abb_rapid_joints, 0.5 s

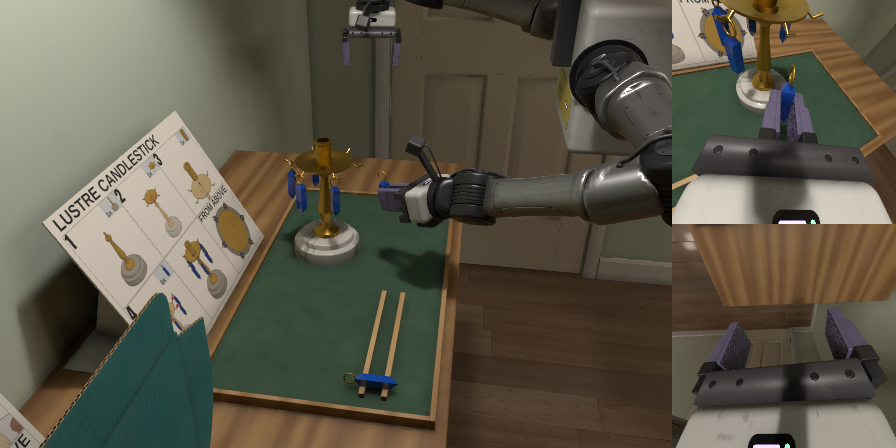R joints 100 17 -79 94 -80 101 -20, 494 -3 287, 2 3 -100, 99 15 3, 94. L joints 50 100 -79 136 -48 -13 -55, 404 358 148, 83 -47 -29, -49 -87 0, 12. Torso joints 383. Base. Camera 286 1350 676, 18 -84 -50, -98 -20 -3
T_ROB_R: MoveAbsJ [100.2,16.9,-79.3,94.0,-80.0,100.6,-19.7], vmax, fine, tool0;
T_ROB_R: g_MoveTo 94.0;
T_ROB_L: MoveAbsJ [50.5,99.8,-79.1,136.3,-48.2,-12.7,-54.5], vmax, fine, tool0;
T_ROB_L: g_MoveTo 11.9;
Set_torso [383.3];
Set_base [0.0,0.0,0.0];

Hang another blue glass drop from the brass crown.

T_ROB_R: MoveAbsJ [100.2,16.8,-79.3,94.0,-80.0,100.5,-19.7], vmax, fine, tool0;
T_ROB_L: MoveAbsJ [54.1,80.9,-83.9,134.8,-58.1,-30.1,-54.2], vmax, fine, tool0;
T_ROB_L: g_MoveTo 0.0;
Set_base [-0.2,0.0,0.0];
